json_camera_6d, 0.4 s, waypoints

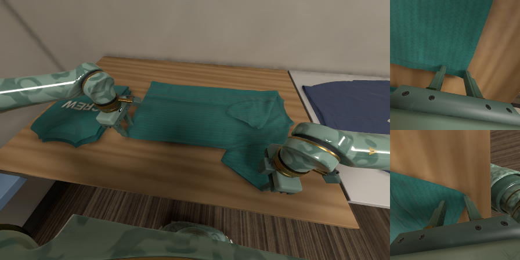R 213 150 410, 0 58 81, -14 81 -58, 43. L -266 -6 521, 0 58 81, -14 80 -58, 43. Base. Head 9 54. Camera 447, 0 -58 -81
{"right": {"position": [0.213, 0.150, 0.410], "rotation": [0.990, 0.114, -0.081, -0.140, 0.806, -0.576], "gripper": 0.043}, "left": {"position": [-0.266, -0.006, 0.521], "rotation": [0.990, 0.112, -0.084, -0.140, 0.805, -0.577], "gripper": 0.043}, "base": [0.000, 0.000, 0.000], "head": [0.150, 0.948]}

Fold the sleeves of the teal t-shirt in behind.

{"right": {"position": [0.213, 0.155, 0.418], "rotation": [0.990, 0.114, -0.080, -0.140, 0.806, -0.575], "gripper": 0.043}, "left": {"position": [-0.265, 0.000, 0.531], "rotation": [0.990, 0.112, -0.084, -0.140, 0.806, -0.575], "gripper": 0.043}, "base": [0.000, 0.000, 0.000], "head": [0.150, 0.947]}
